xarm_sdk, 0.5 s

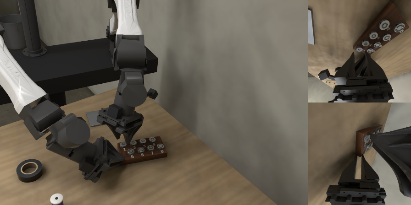R 563 94 822, 35 74 -57, 11 57 81, 12. L 518 126 848, 18 -31 -93, 87 50 0, 32. Camera 1079 -138 1444, -68 42 -60, 47 88 8
right.set_servo_cartesian([563.2, 94.0, 822.3, 125.1, 6.7, 159.7])
right.set_gripper_position(141)
left.set_servo_cartesian([517.9, 125.9, 847.8, 179.7, 21.2, 119.6])
left.set_gripper_position(363)

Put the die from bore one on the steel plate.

right.set_gripper_position(140)
left.set_servo_cartesian([517.6, 126.0, 833.4, 179.8, 21.2, 120.0])
